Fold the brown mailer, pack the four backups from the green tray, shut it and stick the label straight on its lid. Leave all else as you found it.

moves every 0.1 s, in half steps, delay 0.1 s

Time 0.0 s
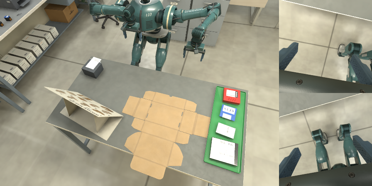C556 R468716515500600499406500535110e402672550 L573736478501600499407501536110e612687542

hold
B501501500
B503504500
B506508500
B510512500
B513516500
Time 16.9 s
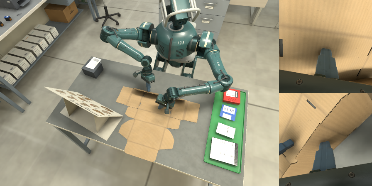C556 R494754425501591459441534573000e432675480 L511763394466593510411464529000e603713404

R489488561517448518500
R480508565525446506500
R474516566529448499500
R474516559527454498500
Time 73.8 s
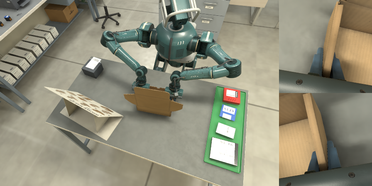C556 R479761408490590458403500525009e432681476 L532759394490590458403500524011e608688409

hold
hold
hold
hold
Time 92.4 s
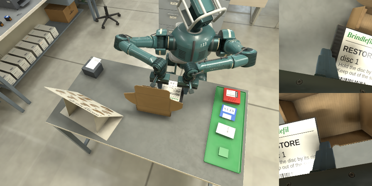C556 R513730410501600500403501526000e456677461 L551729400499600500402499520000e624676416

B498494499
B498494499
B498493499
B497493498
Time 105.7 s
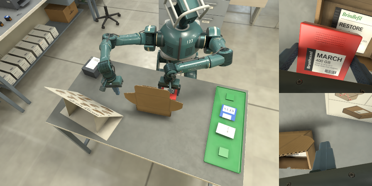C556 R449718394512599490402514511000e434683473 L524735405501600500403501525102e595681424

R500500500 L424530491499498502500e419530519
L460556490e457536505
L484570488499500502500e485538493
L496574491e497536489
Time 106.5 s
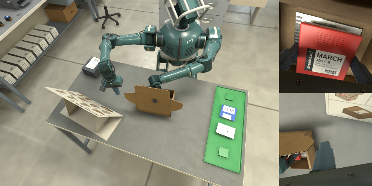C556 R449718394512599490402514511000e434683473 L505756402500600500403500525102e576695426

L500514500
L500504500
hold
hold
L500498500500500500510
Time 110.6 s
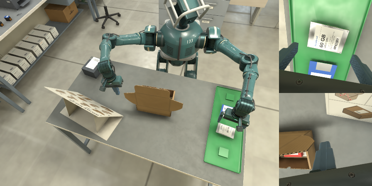C556 R449718394512599489402514511000e434682473 L609746353500600500410500543110e635696423

L492550486
L497542493
L498536499
L500522500
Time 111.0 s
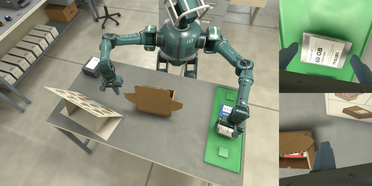C556 R449718394512599490402514511000e434683473 L607758350500600500410500543110e632702420

hold
hold
hold
L500498500500498500483
hold
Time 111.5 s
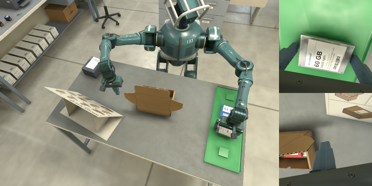C556 R449718394512599490402514511000e434683473 L607761350500600500410500543110e632703420

L500500500
hold
hold
L500500500500502500493
L500500500500502500504
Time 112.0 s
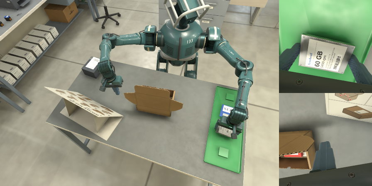C556 R449718394512599490402514511000e434683473 L607761350500600500409500542099e632703420

L500500500500500500500
hold
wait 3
L500476500
L497448501
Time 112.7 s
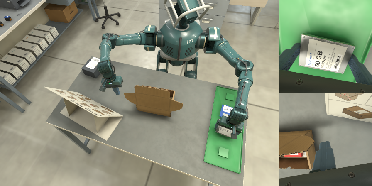C556 R449718394512599490402514511000e434683473 L607760350500600500409500542099e632703420

L487426506e492460505
L476418513e492454509
L457420528500498500500
L441432544
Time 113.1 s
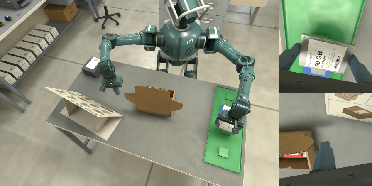C556 R449718394512599490402514511000e434683473 L604746352500600500409500542099e631696421

L425458562500496500500
L414484577500494500500e513474513
L409496581
L408498582502496501500
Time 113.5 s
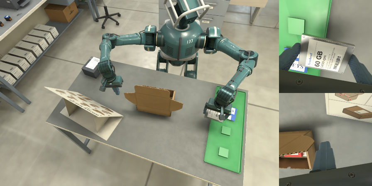C556 R449718394513599490402514511000e434683473 L586736367501600499408501539099e633689424

L408498582502494501500
L406498581502494501500e472480500
L402498574501494503500e456478495
L397498566501494503500e444484492
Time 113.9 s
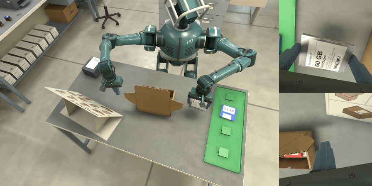C556 R449718394512599490402514511000e434683473 L566736385501600499406501535099e630685424

L390498555500494500500e422488490
L385498543500494500500e406490492
L382496534502494501500e399494497
L380496528501494503500e393500503
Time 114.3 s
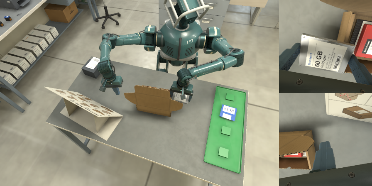C556 R449718394512599490402514511000e434683473 L541735396501600500405501531099e613682422

L380498525499494502500e388504512
L382500525499494502500e388510519
L396512521499496502500e398518522
L417528513499496502500e418526520
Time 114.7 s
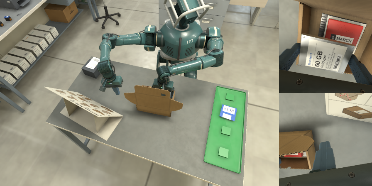C556 R449718394512599490402514511000e434683473 L515735402500600500403500526099e588683425

L452550502e454532507
L483566494e483534494
L498564492
L499552495
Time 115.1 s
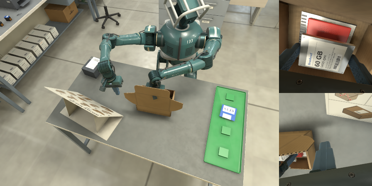C556 R449718394512599490402514511000e434683473 L506747402500600500403500525099e576689427

L500538496
L501528498
L500514500
L502504501
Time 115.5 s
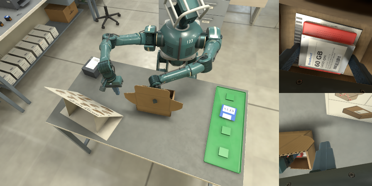C556 R449718394512599490402514511000e434683473 L505755402500600500403500525099e576694425

hold
hold
L500500500500500500510
L500494500
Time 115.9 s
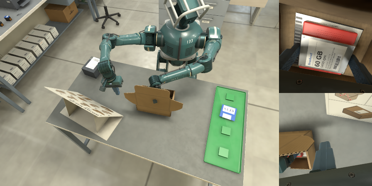C556 R449718394513599490402514511000e434683473 L506755402500600500403500525099e576695425

L500482500
L500466500
L501440503
L507420504e502454513
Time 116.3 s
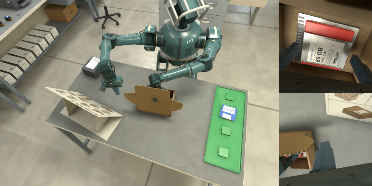C556 R449718394513599490402514511000e434683473 L506750402500600500403500525109e576693426

L536428498501502498500
L571450491
L600476486500504500500
L618492483500506500500e618482478
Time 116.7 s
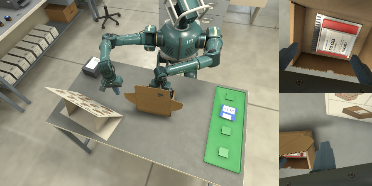C556 R449718394513599490402514511000e434683473 L516736401500600500403500526109e584684426

L624498481500506500500e620488486
L624502481501506498500e617496496
L626504481501506498500e615502504
L626502481501504498500e612506512
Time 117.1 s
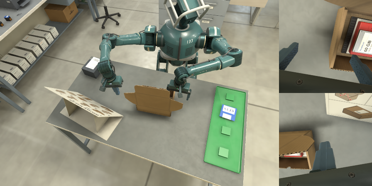C556 R449718394513599490402514511000e434683473 L544736397500600499405500531109e610681422

L625500482501504498500e605508519
L624500481501506498500e601512526
L624500481501506498500e595516532
L625502482501504498500e590520536
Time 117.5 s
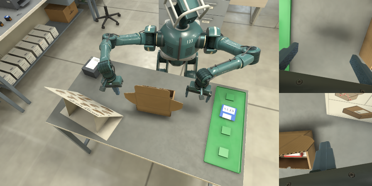C556 R449718394513599490402514511000e434683473 L571736393500600499406500534109e635683427

L625502482501504498500e585520542
L623500483500506500500e576520544
L623500483501506498500e568520546
L623502483501504498500e559518545
